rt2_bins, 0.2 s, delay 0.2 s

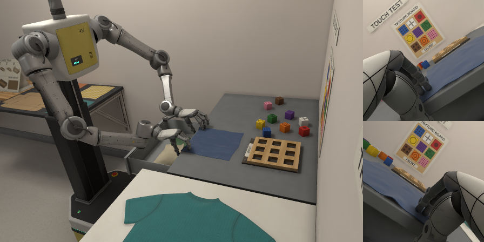R 677 -31 789, 62 2 -79, 79 3 62, 55, tips 9 -10 133, 25 60 135, 7 62 136, -11 86 131. L 681 166 789, 62 -2 -78, -78 2 -62, 55, tips 9 10 133, 25 -61 136, 6 -62 136, -11 -86 131. Base. Camera 1180 -1021 1528, -41 78 -47, 91 41 -11

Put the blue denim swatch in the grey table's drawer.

0 120 128 128 128 128 128 122 128 128 128 128 128 128 128 128 128 128 128 128 119 128 129 128 128 128 123 128 128 128 128 128 128 128 128 128 128 128 128 128 128 128
